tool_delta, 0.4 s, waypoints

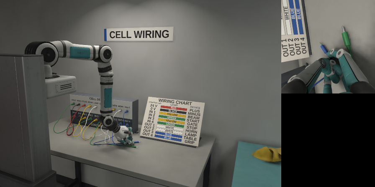R -53 630 1456, 62 70 35, -79 57 24, 20, tips 0 28 98, 10 -5 145, -7 -11 122, -10 8 146, -26 -8 109. Base. Camera 643, 0 20 98, 100 -1 0

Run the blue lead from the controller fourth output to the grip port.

R501502502500500500507t500499502i512505505m498498496r504513503l500500500
